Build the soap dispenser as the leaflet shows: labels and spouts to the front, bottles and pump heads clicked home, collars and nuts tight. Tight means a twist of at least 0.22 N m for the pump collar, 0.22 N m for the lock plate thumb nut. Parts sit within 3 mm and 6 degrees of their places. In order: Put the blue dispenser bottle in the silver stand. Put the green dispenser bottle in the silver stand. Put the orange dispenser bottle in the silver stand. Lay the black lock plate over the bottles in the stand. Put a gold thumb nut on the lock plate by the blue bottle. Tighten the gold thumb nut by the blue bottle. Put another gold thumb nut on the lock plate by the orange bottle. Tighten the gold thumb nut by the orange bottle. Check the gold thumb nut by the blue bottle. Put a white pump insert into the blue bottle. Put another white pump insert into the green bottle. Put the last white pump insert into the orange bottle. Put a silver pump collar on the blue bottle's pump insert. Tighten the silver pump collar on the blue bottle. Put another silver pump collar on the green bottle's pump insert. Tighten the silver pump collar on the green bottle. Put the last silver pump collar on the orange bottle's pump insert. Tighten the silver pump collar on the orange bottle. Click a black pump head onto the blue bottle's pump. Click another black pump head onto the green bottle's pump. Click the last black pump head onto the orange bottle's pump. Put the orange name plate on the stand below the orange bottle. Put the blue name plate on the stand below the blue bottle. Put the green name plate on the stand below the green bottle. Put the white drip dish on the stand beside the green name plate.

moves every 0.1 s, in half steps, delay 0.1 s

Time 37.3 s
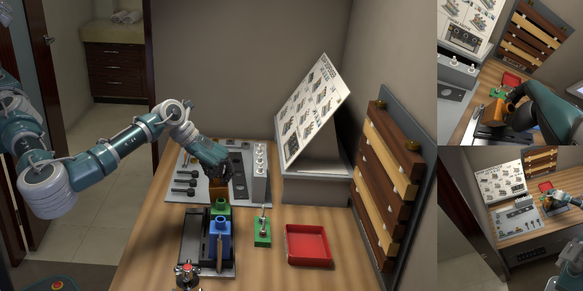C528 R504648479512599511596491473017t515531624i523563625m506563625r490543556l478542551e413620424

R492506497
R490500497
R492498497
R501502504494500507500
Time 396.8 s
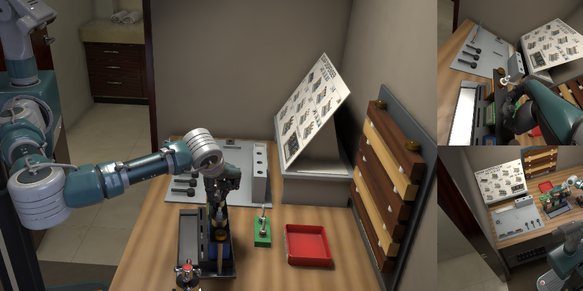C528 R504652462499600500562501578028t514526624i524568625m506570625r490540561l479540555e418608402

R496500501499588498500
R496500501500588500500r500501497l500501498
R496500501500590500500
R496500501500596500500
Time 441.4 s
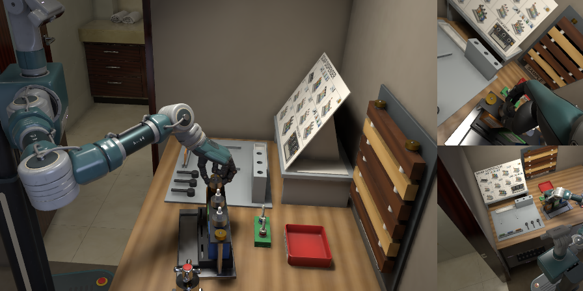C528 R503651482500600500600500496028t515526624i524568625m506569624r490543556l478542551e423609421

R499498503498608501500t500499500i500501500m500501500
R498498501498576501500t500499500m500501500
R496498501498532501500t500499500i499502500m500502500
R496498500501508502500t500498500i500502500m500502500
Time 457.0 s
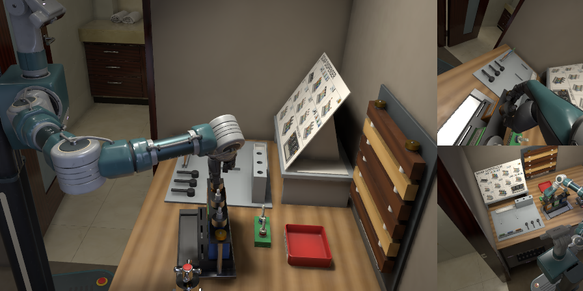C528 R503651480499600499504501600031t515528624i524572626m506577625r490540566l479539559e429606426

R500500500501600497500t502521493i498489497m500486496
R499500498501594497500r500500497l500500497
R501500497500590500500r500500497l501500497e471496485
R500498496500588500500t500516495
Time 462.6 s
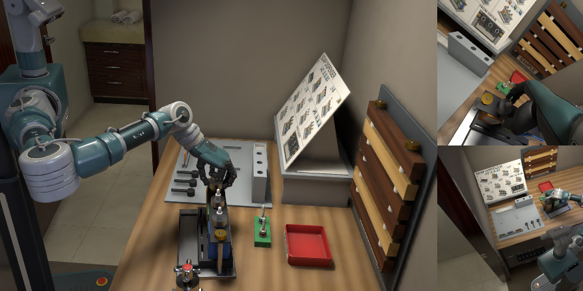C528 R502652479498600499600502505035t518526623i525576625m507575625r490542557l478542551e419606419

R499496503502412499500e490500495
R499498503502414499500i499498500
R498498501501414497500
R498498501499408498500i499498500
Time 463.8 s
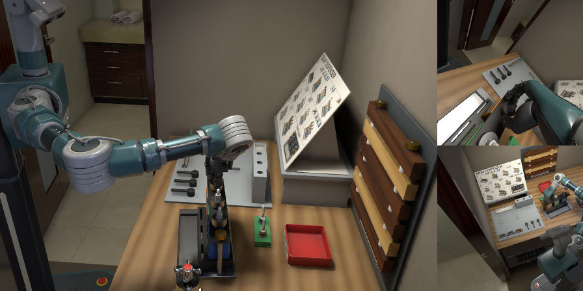C528 R503651480499600500474500596030t515528624i523572625m506575625r490541565l479539559e436608431

R498500501498570501500m500491498r500500497l501500497
R496500500500598500500t501513496i499494499r500500497
R496500500500606500500t502515495i499493499m500489497l500500498
R498500501500602500500t502518494i499491498m500487496r500500497l500500498
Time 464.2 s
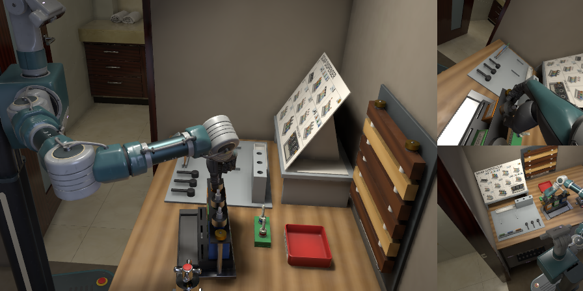C528 R502651480499600499516501599028t515530623i524571625m506574625r491540562l479539556e427609424

R500500500499594498500i499490498l500500498e449494472
R499500498499590498500r499501497l500501498
R499500498499588498500l500501498
R499500498500588500500t500517495
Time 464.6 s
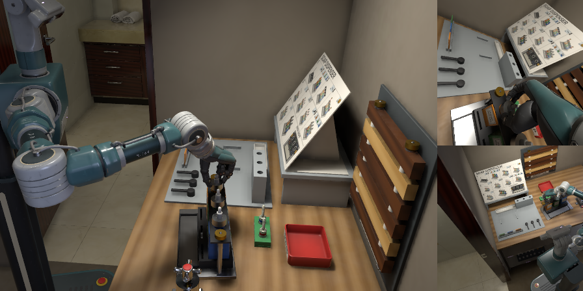C528 R502651480499600500577501564027t517531623i524571625m507574625r490541559l479539553e417608418

R499500496500590500500r500501498l500501499
R499500496497596499500
R498502494497602499500t499513496i498492498m499490497r500501499e547482529
R500502494498608501500t499505498i499497499m500496499r500500501
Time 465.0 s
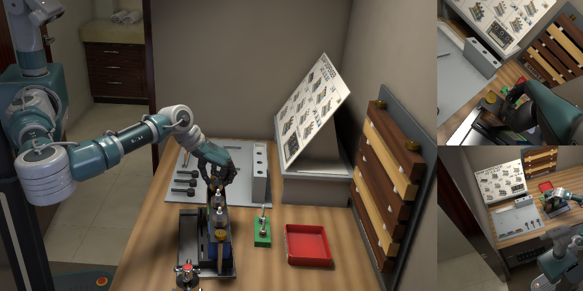C528 R502651481499600501600501494027t518531623i525571625m507574625r490542556l478541551e422606421

R500500494498608501500t499500500i500501500m500501500r500499501l500499501
R497500493496574500500t498499500i500501500m500502500
R495500493496530500500t498500500i500502500m500503500
Rt498500499i500502500m500503500
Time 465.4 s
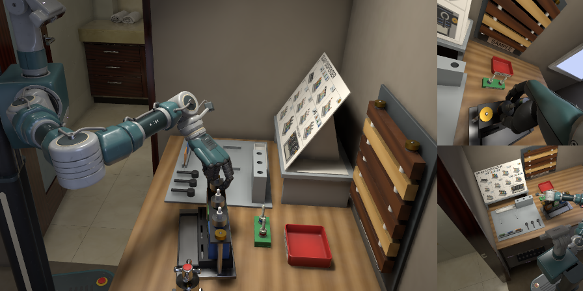C528 R503651480500600500579500439032t519527624i525573625m507574625r490541557l478540552e432604428

R497502499498496501500t498500499i500503500m500503500
R499502503498458501500i500501500m500501500
R499500503500414500500i500499500m500498500
R496498500500396500500t499502500e428516450
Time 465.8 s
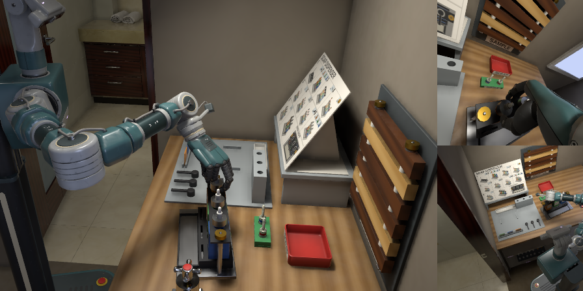C528 R503652480499600500589501455036t517525623i525575625m507578625r490541557l478540552e426606423

R496496500500396500500t500501500
R499496503501400497500
R499498503501406497500
R498498501501412497500
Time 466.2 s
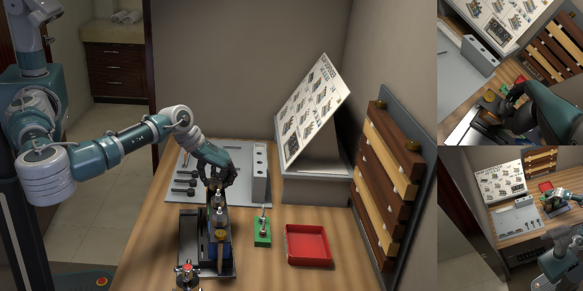C528 R502652480499600499596501528034t517526623i525575625m507575625r490541557l478540552e416608418

R498498501501414497500
R498498501502414499500i500497500e519494512
R498496501500410500500
R498496501499404498500e551512528
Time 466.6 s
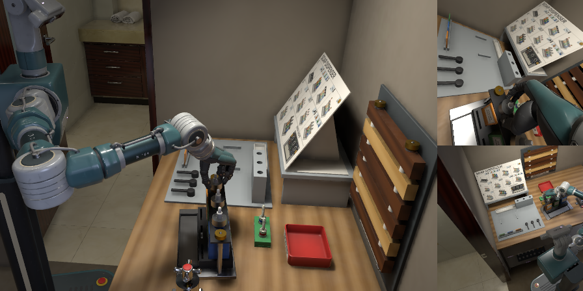C528 R502652480499600500566501575034t517526623i525576625m507575625r490541557l478540552e418608418

R496500501500396500500t498500501i498499500r500499509l501499507
R496502501500390500500
R499498503502406499500t498501501i499500500r500500507e571500557
R497498503500448500500t500501500i500497500m500498500
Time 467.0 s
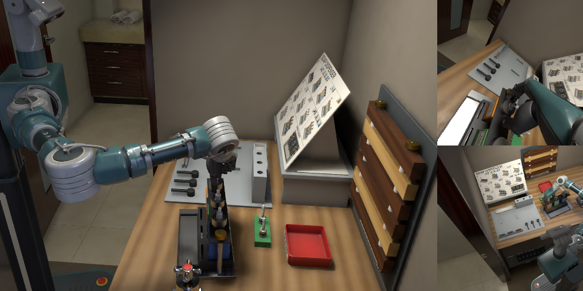C528 R503652480499600500497500600035t516526624i524575626m507576625r490540564l479539558e431610427

Rt501509498i500493499m500494499r500501498l500500499
R496498500499498498500t502518495i499489498m499490497r500500497l500500497
R497498499499518498500i499490498m499490497r500500497l501500497
R497500499498562501500t502518494i499490498m500489497r500500497
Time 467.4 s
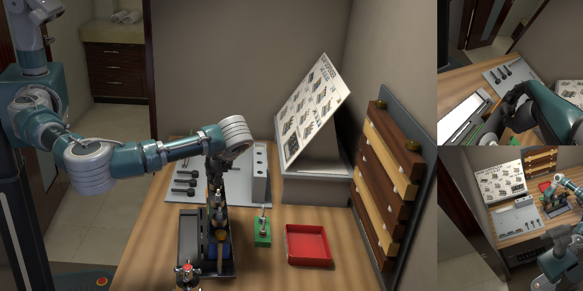C528 R503652480499600500475500597029t515529624i524572625m506574625r490540564l479539557e435610430

R496498500498596501500t502519494i499489498r500500497l501501498
R494498500500606500500r500500497l500500498
R496500501502602499500t503518494r500500497l500500498
R498500501501596497500r500500497l500500498
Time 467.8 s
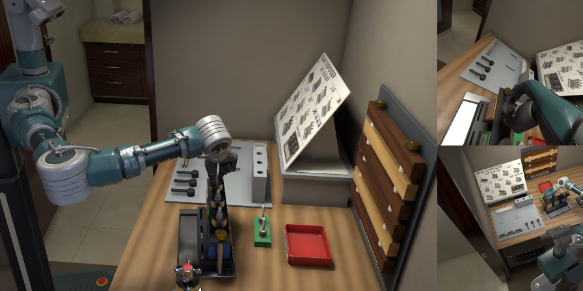C528 R502652480498600499532501595028t514530624i524571625m506574625r490540561l479540555e424610422

R498498501499590498500
R498498501500588500500
R497500499500588500500i498488497m499488496r500501498l500501499
R497500499499590498500
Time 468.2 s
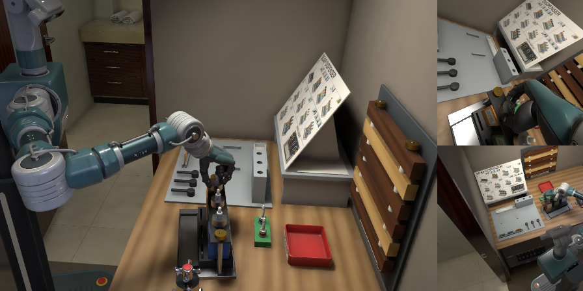C528 R502652480498600500588501547028t516530624i525572626m507574625r490540558l479540553e416610418

R497500499499594498500
R499498498500598500500m500490497r499501499l500501499e542480527
R499498496497574499500
R499498496497534499500
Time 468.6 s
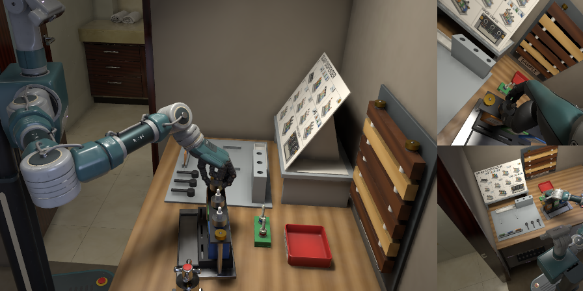C528 R502652481499600501598501482028t517530624i525572625m506572625r490541556l478541551e423607422

Rt499518494r500502499
hold
R499498496497502499500t499519494
R499498496497518499500t500525491i497484496m499488497
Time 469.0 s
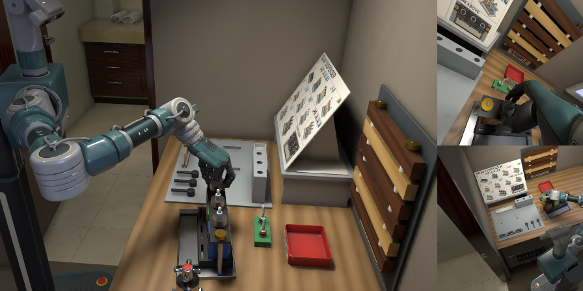C528 R502652481499600501597501475027t517529624i525572625m507572625r490543556l478541551e424607422

R498498494498540501500t500526490m499488496
R498498494500554500500t500527489i497482495m500486496
R498498494499558498500t499528489m500487496e537486529
R498498494497542499500
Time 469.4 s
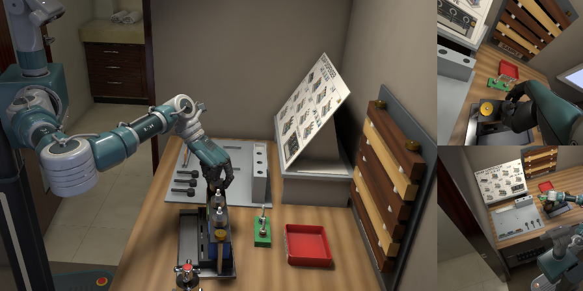C528 R503652481499600501588501453027t518529624i525571625m506571625r490543556l478541551e429606425

hold
hold
Rt499526490i497486496m500490496
Rt499512497i499493499m500495499
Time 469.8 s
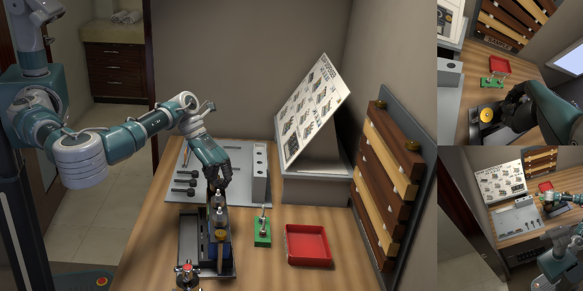C528 R503652481500600500578500438027t517529624i525570625m506570625r490543556l478541551e432605428

Rt500499500i500501500m500501500
hold
Rt499499500i500502500m500502500
Rt499500500i500502500m500503500
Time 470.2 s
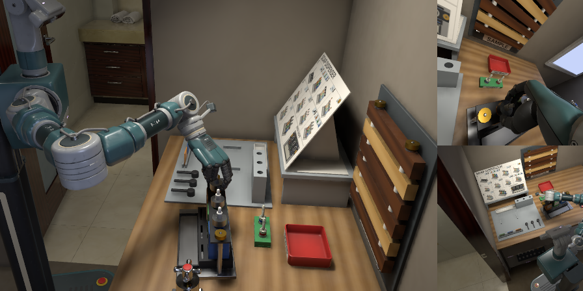C528 R502652480500600500578500437032t518525625i525572626m506571625r490543556l478541551e432605428

Rt499499499i500504500m500505500
Rt498494499i499503500r500498504l500500503
Rt497494500i499501500m500502501l500499503
R497498503m500499500r500498507l501498506
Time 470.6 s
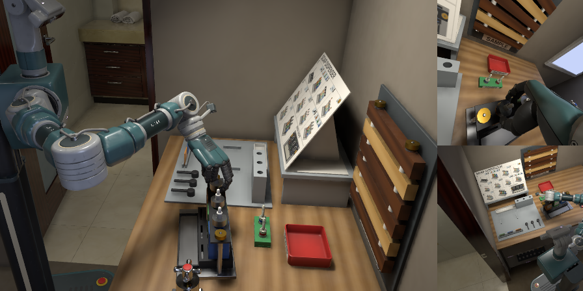C528 R503652479500600500578500437041t516520624i525576626m506576625r490542559l478541553e432605428

Rt499499500i499499500m500499500r500500504
Rr500500502l500500503
Rt500501500r500500502l500500502
Rr500500502l500500502
hold
Rr500500502
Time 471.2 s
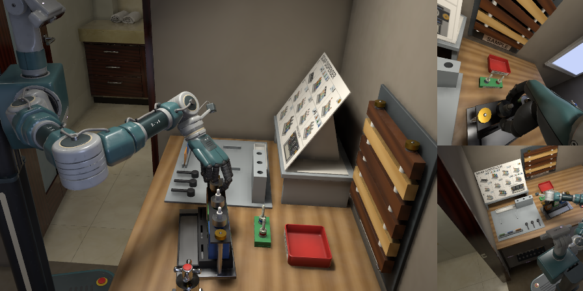C528 R503652480500600500578500437041t515519624i524575626m506575625r490541564l478539559e433605428

hold
R498498501500476500500r500499501
R498500501500442500500
R496500500500422500500
R496498500500416500500t500501500i500498500m500499500
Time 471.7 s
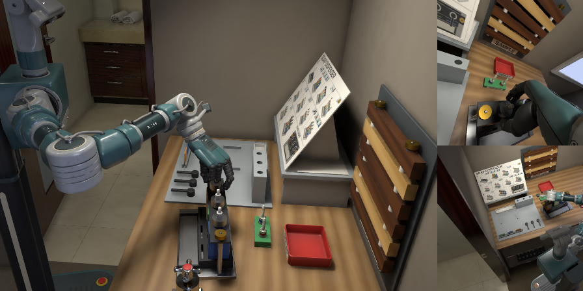C528 R503652480499600500589500454041t515519624i524575626m506575625r490540566l478539559e429606425

R496498501500416500500t500505500i500495500m500496500
R498498501501416497500i500494500
R498498501501440497500t500505500i500499500m500496500
R496498501502474499500t500504500m500496500
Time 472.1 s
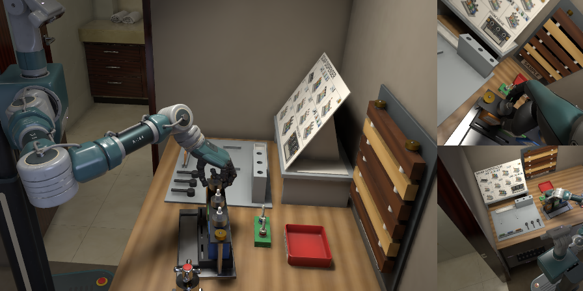C528 R502652480499600499599501515035t515522624i524573626m506572625r490540566l478539559e418609418

Rt500504500m500496500
Rt500501500i500496499m500499500
Rt500509498i499492499m500496499r500500499l501500499
Rt501519494i499487497m500491496r500500497l501500497
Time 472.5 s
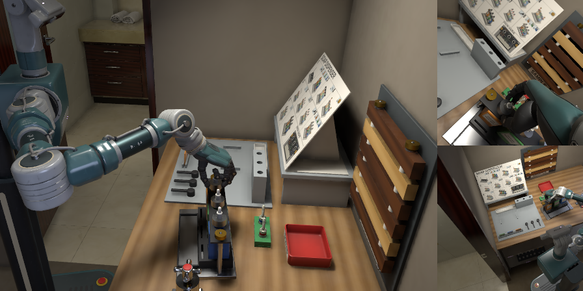C528 R503652480499600500597501526030t515526624i524574626m506569625r490540566l478539559e417609418

R496500501500514500500t503528489i498482495m499486494
R496500501500534500500t503526490r500500497
R497500503500546500500t503526490i498481495m500488496r500500497l500500498e517488511
R497498503498548501500t503517495i498485497m501493498l501500498
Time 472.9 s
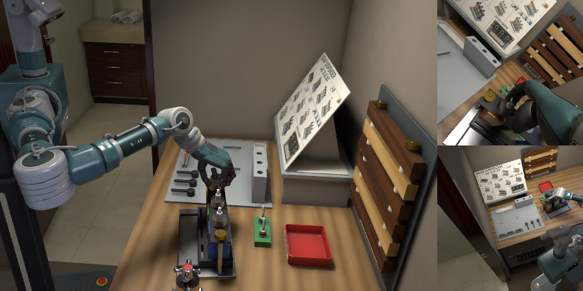C528 R502652480500600500600500510024t514530623i524572625m505566624r490540562l479539556e418609418

R499498503498548501500t504520493i498484496m501492497r500500497l501501498
R499500503500548500500t504517495i497486497m500493498r500500497l500501498
R497498503500534500500t504515495i497487497m500494498l500500498
Rt504517495i497486497r500501498l500500498
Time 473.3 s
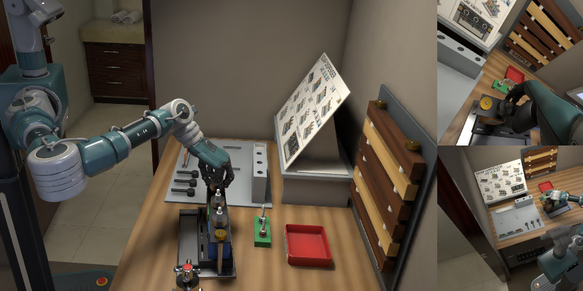C528 R502652480500600500597500475025t514529624i525572626m506566624r490540559l479540553e423607421

R498498501t504514496i498488498m500496499l500501498
Rt504515495i498488497r500501499
R498498501500502500500r499501499
R499500503500518500500t503515496l500501499
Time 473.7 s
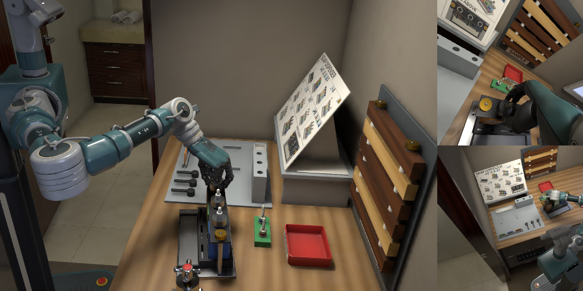C528 R502652480499600500596501472025t515528624i524572626m506566624r490541557l478541551e424606422

R499500503500538500500t503517495i498487497m500496498r499501499
R499500503500552500500t504519494i498486497m500495498r500501499
R497500503500556500500t504522493i497485496m500494498r500502499
R498498501500540500500t505525491i497484495m500492497
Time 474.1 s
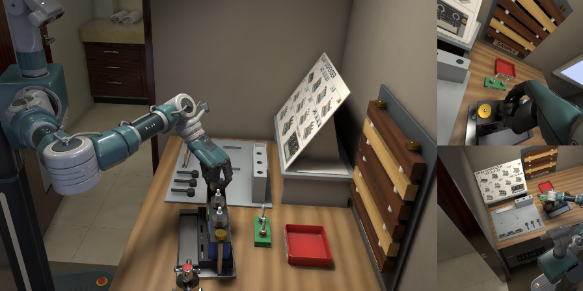C528 R502652480500600500581500441025t514528624i525571626m506565624r490542556l478542551e431605427

Rt505528490i497482495m500491497
Rt506528489
Ri498483495
R498500501497500499500t505524492i498485496m500493497
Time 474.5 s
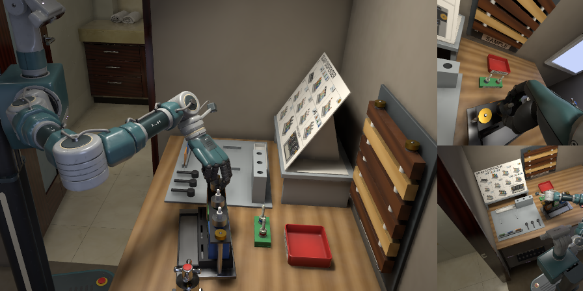C528 R502652480500600500577501436024t515528624i524570625m506565624r490543556l478542551e433605428

Rt502511498i499493499m500497499
R498500501500500500500t499500500i499500500m500501500
Rt500499500i499501500
Rt500499500i499502500m500502500
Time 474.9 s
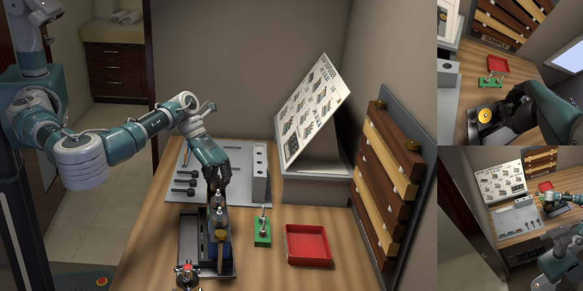C528 R503652480500600500576500436028t514526624i524572626m506565624r490543556l478542551e433605429

Rt500499500i500502500m500503500
Rt500497500i500504500m500504500
Rt500493500i500504500m500507501r500498504l500498504
Rt501493500i500502500m500506501r500499503l500499503
Rt501496500i500499500r500498507l501498506
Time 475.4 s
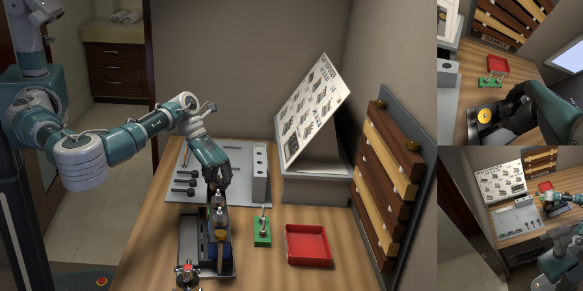C528 R503652480500600500576500436038t514521624i524576626m506571625r490542558l478541552e433605429

Rm500502500r500499504l500500503
Rr500500504l500500503
Rr500500502l500500502
Rr500500502
Rr500500502
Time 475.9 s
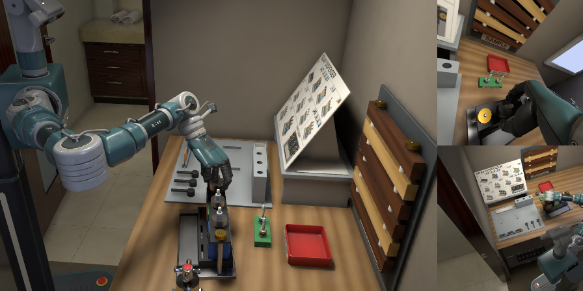C528 R502652480500600500577500436041t515518624i524575626m506574625r490541564l478540558e433605429

Rr500500502l501500501
R498498501500498500500r500499501
R498498501500466500500r500499501
R498498501500422500500l500499501e443506457
R496498500500400500500
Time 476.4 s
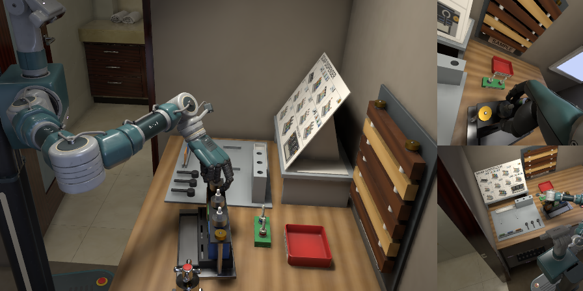C528 R503652480499600500591501459041t515518624i524575626m506574625r490540566l479540559e427606424

R494498500499396498500
R497500503501400497500
R499498503502406499500
R501498502502410499500t500502500i500498499m500498500
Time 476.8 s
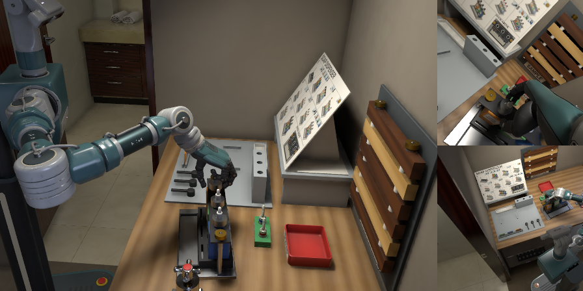C528 R502652480498600499595502531042t515518624i524576626m506575625r490540566l478539560e417609418

R498498501501412497500t500505500m500495500
R498496501501414497500i500499500
R496496501502426499500t500504500i499500500m501500500e522496513
R495498504502458499500t500504500m501501500
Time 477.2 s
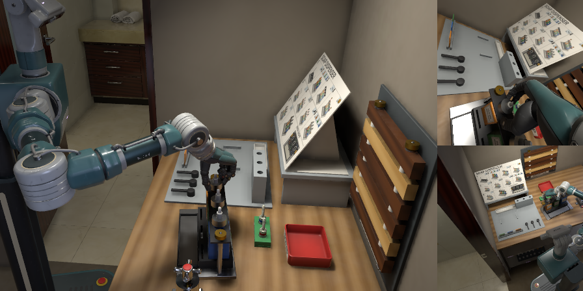C528 R503652480499600499565501576037t515523624i524577626m506572625r490540566l478539560e418610418

hold
R494498502t500504500
Rt500503499i500497500m500496499
Rt501513497i500492499m500491498r500500497l501501498
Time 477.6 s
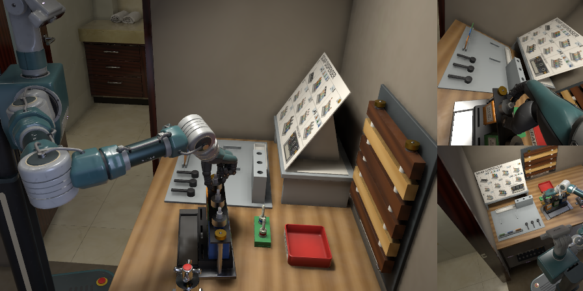C528 R503652480500600500556500583033t515527624i523576625m506574626r490540566l478539560e419609419

R496500501500508500500t502522492i499487497m499486495l501500497
R496500501500530500500t502525490i499485496m499484494r500500497l501500497
R496498501498550501500i499486497r500500497l501500498
R496498501500556500500t503524491i498485497m500484495r500500497l501500498
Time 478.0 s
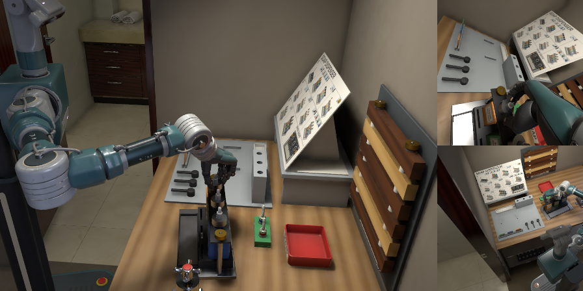C528 R502652480499600500567500574026t515531623i524574625m505571625r490540563l479539557e418609418

R496498501500548500500t504524491i498484497r500500497l500500498
R498498501500526500500r500500497l500500498
hold
Rm500487495r500501497l500501498
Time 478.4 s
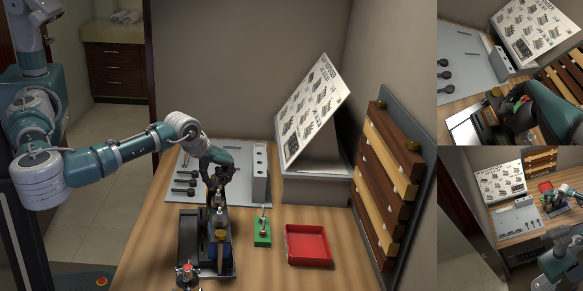C528 R502652480499600500585501553026t515531623i525573625m505570625r490540560l479539554e416609417

hold
Rt502516495i498491498m500492497r500500499l500500499
R497500503t500503500i500498500m500499500r500499501l500499501
Rt500499500i500501500m500501500
Rt500499500i500501500m500502500r500500501
Rt500499500i500502500m500502500
Rt500498500i500502500m500502500
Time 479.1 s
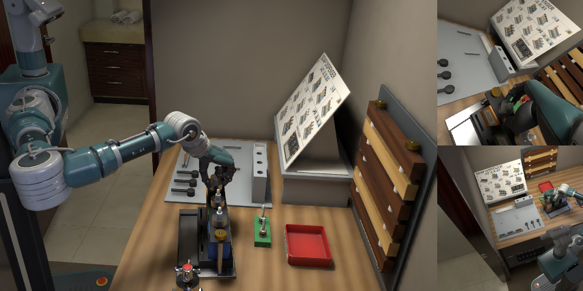C528 R502652480499600500585501553031t515528624i525576625m505573625r491540559l478539554e416609417

Rt500496500i500504500m500504500
hold
Ri500501500m500502500
Rt500495500i499498500m501499500r500500502l501500502
Ri499497500l500500503
